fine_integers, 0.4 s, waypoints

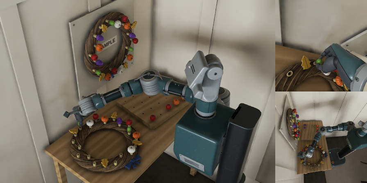R 715 7 84, 3 -1 -100, 90 -43 3, 10, tips 16 29 125, 16 62 125, 6 45 66, -10 42 58, -22 41 53. Base. Camera -247 903 1317, 43 -65 -62, -83 -56 0
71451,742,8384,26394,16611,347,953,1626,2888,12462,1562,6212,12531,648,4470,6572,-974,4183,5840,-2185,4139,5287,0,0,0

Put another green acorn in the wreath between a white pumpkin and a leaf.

71432,703,7991,26398,16604,348,0,1576,3038,12412,1562,6012,12481,643,4476,6570,-987,4111,5897,-2145,4101,5311,2,-14,-1
